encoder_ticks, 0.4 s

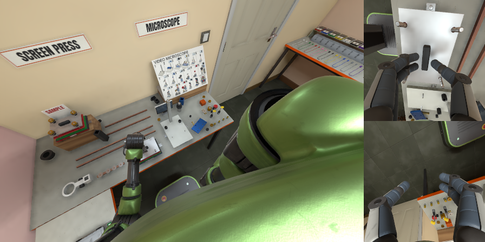R joints 71 -11 134 -23 -89 -149, 150 -547 186, 0 0 -100, 31 95 0, 60, tips 0 -39 145, 12 38 147, -12 38 147. L joints -28 -3 112 -17 -76 -154, 451 59 101, -6 2 -100, 100 -1 -6, 24, tips 0 22 145, 12 -19 146, -12 -19 146. Torso joints 688. Base. Camera 92 -35 879, 46 -25 -85, -49 -87 0
2850,1925,3571,1784,1030,349,60,0,-39,145,12,38,147,-12,38,147,1730,2012,3323,1852,1179,294,24,0,22,145,12,-19,146,-12,-19,146,688,0,0,2048

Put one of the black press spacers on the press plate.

2850,1925,3571,1784,1030,349,61,0,-40,145,12,38,147,-12,38,147,1730,2021,3349,1854,1144,283,24,0,21,145,12,-20,146,-12,-20,147,688,0,0,2048
